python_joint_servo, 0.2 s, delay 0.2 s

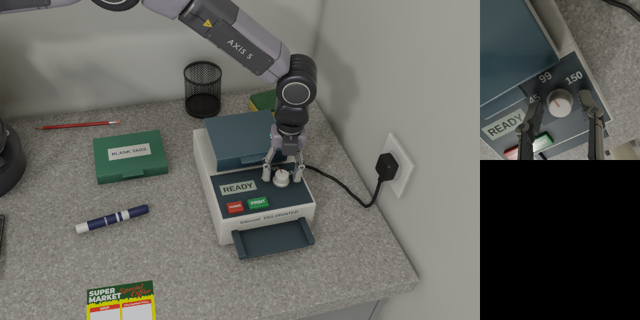R joints 22 70 56 0 54 83, 550 -222 97, 0 0 -100, 97 -26 0, 40. Camera 296 -756 729, 22 66 -72, 96 -26 5
arm.servo_j([0.385, 1.219, 0.982, 0.004, 0.937, 1.445])
arm.gripper.move(0.040)

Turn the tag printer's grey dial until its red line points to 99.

arm.servo_j([0.380, 1.112, 1.015, 0.004, 1.011, 1.450])
